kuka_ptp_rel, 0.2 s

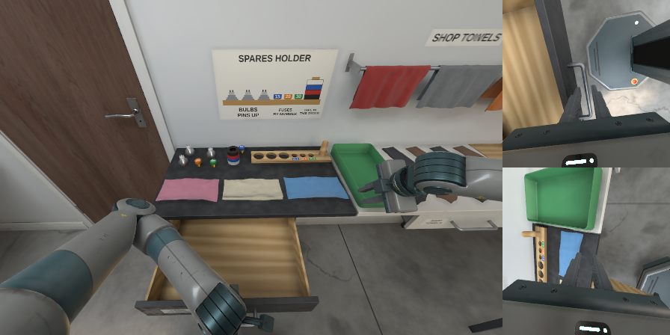R joints 109 72 -121 135 -124 65 -19, 537 -366 947, 49 0 -87, -87 0 -49, 26. L joints 58 15 -112 143 44 -101 42, 241 52 752, 9 0 -100, -100 -2 -9, 26. Torso joints 703. Base. Head 0 42. Camera 137 -1 1434, 74 0 -67, 0 -100 0

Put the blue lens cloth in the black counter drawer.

R: PTP_REL {A1 0.10, A2 -1.49, A3 -0.06, A4 -2.31, A5 3.04, A6 -0.31, A7 -1.58}
L: PTP_REL {A1 3.33, A2 -1.96, A3 5.89, A4 -1.86, A5 11.39, A6 2.88, A7 -0.87}
